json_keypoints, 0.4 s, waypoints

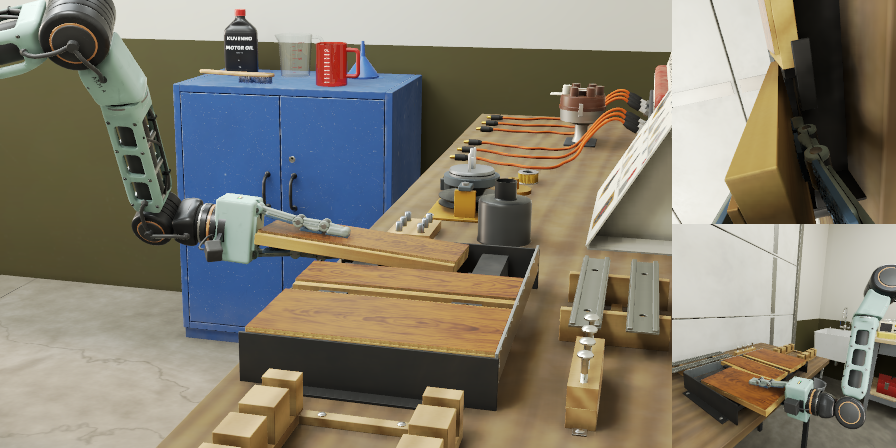R 671 257 77, 99 9 -9, -8 -8 -99, 19. Base. Camera 1087 -1216 521, -26 93 -26, 96 27 0
{"arm": {"points": [551.7, 246.7, 87.7, 672.4, 258.7, 96.3, 669.1, 255.6, 57.2]}, "base": [0.0, 0.0, 0.000]}

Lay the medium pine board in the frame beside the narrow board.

{"arm": {"points": [550.9, 247.4, 85.4, 672.5, 259.4, 101.6, 667.3, 254.2, 45.5]}, "base": [0.1, 0.1, 0.000]}
